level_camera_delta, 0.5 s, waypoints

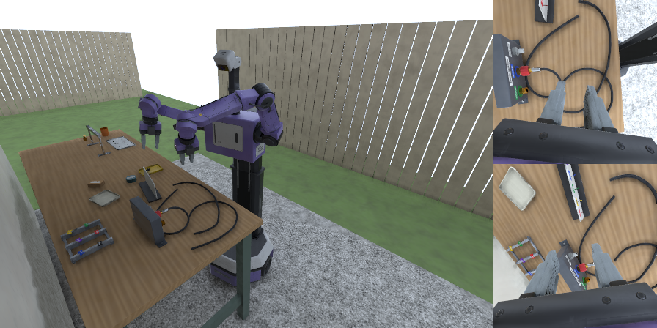R -472 467 1077, -17 99 -2, 87 16 47, 50. L -266 484 956, -17 93 32, 87 0 49, 30. Base. Camera 804, 0 46 89, 100 -1 0

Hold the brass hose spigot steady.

R519574425493423512500 L468576516519422522500 B500500500
